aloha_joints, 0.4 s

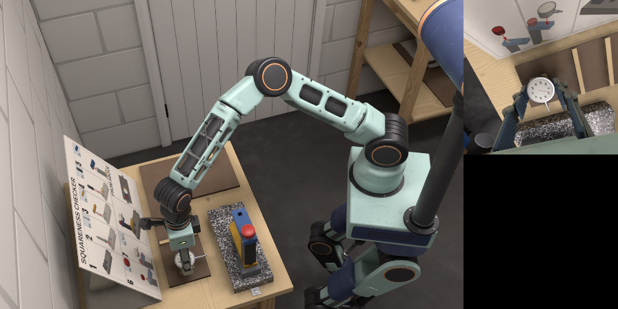R joints 2 55 51 86 -46 62 36, 520 281 52, 0 0 -100, 40 -92 0, 54. Torso joints 370. Base. Camera 242 964 1295, 13 -64 -75, -99 -16 -3
[0.034, 0.952, 0.889, 1.502, -0.799, 1.074, 0.628, 0.39, 0.370, 0.000, 0.000, 0.000]

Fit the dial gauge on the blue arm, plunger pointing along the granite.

[0.044, 0.924, 0.908, 1.498, -0.778, 1.102, 0.599, 0.32, 0.370, 0.000, 0.000, 0.000]
